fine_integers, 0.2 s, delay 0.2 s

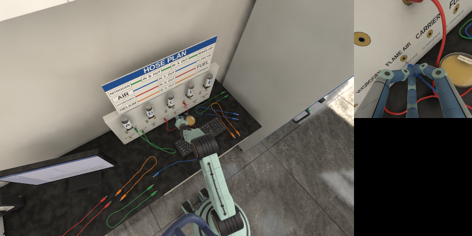R 659 -175 74, 77 -26 -58, -64 -32 -70, 3, tips 0 -5 142, 11 1 144, -11 3 145. Base. Camera 168 169 1216, 39 -26 -89, -54 -84 1
65882,-17524,7414,-19654,16056,-12271,291,0,-524,14209,1117,124,14440,-1142,331,14464,0,0,0

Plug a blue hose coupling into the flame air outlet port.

66299,-17344,7618,-19440,17262,-12352,0,0,27,13909,-681,-378,13440,609,-374,13470,13,1,3
